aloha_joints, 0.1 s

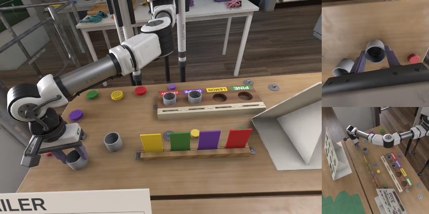R joints 20 93 96 58 84 87 116, 677 -497 38, -1 1 -100, -23 -97 0, 49. Torso joints 629. Base. Camera 1045 -323 478, -70 22 -68, 38 92 -9
[0.345, 1.630, 1.670, 1.014, 1.463, 1.524, 2.020, 0.44, 0.629, 0.000, 0.000, 0.000]

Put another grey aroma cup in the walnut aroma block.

[0.338, 1.646, 1.662, 1.025, 1.454, 1.538, 2.016, 0.31, 0.629, 0.000, 0.000, 0.000]
